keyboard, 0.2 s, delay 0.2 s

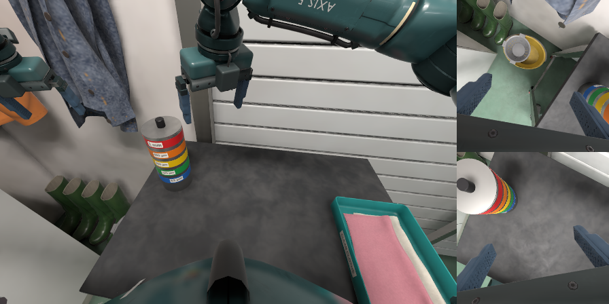R -30 191 338, -12 97 22, 86 -1 50, 109. L -427 223 384, -5 97 24, 98 1 18, 110. Base. Head 0 43. Camera 492, 0 68 73, 100 0 0

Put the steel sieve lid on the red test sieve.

R> d1 s1
